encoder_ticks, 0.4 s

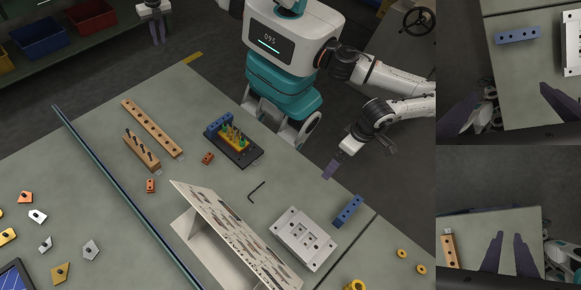R joints 98 90 -75 115 100 -110 -48, 331 -441 194, 1 0 -100, -97 26 -1, 22. L joints 84 108 -68 129 105 -100 -67, 252 433 156, 1 -5 -100, 100 0 1, 128. Torso joints 360. Base. Camera 893 542 983, -39 -42 -82, -74 67 1
3159,3067,1198,3352,3187,795,1501,22,3000,3278,1279,3519,3240,911,1286,128,360,0,0,2048

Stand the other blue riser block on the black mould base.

3160,3067,1199,3352,3187,793,1501,22,2986,3388,1222,3384,3169,937,1031,128,360,0,0,2048
